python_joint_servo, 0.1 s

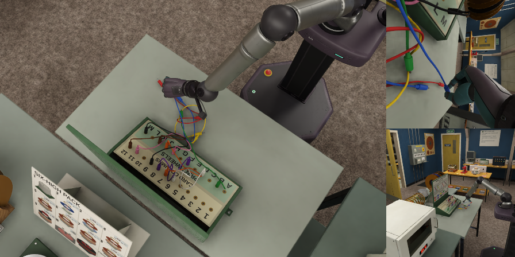R joints 19 68 -7 76 96 -39 -103, 551 -381 886, -43 -51 -74, 76 -65 0, 1, tips 15 36 125, 16 58 126, 7 45 64, -10 43 57, -22 42 52. Torso joints 789. Base. Camera 993 70 2192, -25 -20 -95, -60 80 -1
arm.servo_j([0.329, 1.189, -0.126, 1.335, 1.676, -0.681, -1.801])
arm.gripper.move(0.001)
arm.move_thumb(0.015, 0.036, 0.125)
arm.move_index(0.016, 0.058, 0.126)
arm.move_middle(0.007, 0.045, 0.064)
arm.move_ring(-0.010, 0.043, 0.057)
arm.move_little(-0.022, 0.042, 0.052)
torso.move(0.789)
base.move(0.000, 0.000, 0.000)

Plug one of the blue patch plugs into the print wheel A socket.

arm.servo_j([0.326, 1.104, -0.102, 1.376, 1.711, -0.712, -1.865])
arm.gripper.move(0.000)
arm.move_thumb(0.016, 0.044, 0.122)
arm.move_index(0.018, 0.050, 0.124)
arm.move_little(-0.021, 0.042, 0.051)
